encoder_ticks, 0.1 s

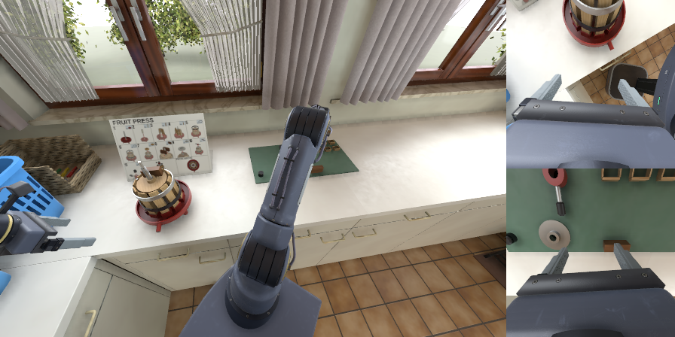R joints 80 26 -6 64 1 70 -40, 113 -736 102, 0 0 -100, -71 -71 0, 88. L joints -10 35 16 76 -6 67 -61, 523 12 217, 3 -42 -91, -100 -8 0, 110. Torso joints 583. Base. Head -59 46. Camera 14 -71 663, 36 -59 -72, -86 -52 0
2958,2346,1980,2778,2062,2844,1593,88,1935,2443,2229,2910,1983,2810,1357,110,583,0,0,2048,1378,2572

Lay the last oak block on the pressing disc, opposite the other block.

3024,2392,1976,2706,2090,2868,1524,88,1936,2444,2229,2909,1983,2811,1357,110,583,0,0,2048,1379,2572
